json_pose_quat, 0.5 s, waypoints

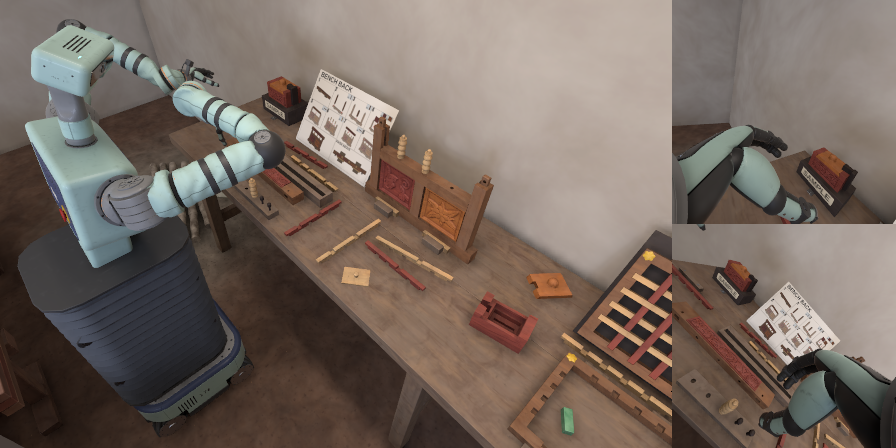R 430 -10 283, 0 0 -100, 100 0 0, 41, tips 13 12 104, 20 66 105, 5 66 106. L 562 340 300, 83 -23 -50, -26 -96 0, 70, tips 13 2 104, 20 -80 105, 6 -80 105. Base. Camera -20 -1016 1001, 45 52 -72, 75 -66 0
{"right": {"position": [0.430, -0.010, 0.283], "rotation": [0.002, -0.707, -0.707, 0.000], "gripper": 0.041, "thumb": [0.013, 0.012, 0.104], "index": [0.020, 0.066, 0.105], "middle": [0.005, 0.066, 0.106]}, "left": {"position": [0.562, 0.340, 0.300], "rotation": [0.067, 0.859, -0.115, 0.495], "gripper": 0.070, "thumb": [0.013, 0.002, 0.104], "index": [0.020, -0.080, 0.105], "middle": [0.006, -0.080, 0.105]}, "base": [0.000, 0.000, 0.000]}

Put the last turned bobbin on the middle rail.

{"right": {"position": [0.466, -0.011, 0.147], "rotation": [0.001, -0.707, -0.708, 0.000], "index": [0.020, 0.065, 0.105]}, "left": {"position": [0.562, 0.340, 0.301], "middle": [0.006, -0.081, 0.105]}}
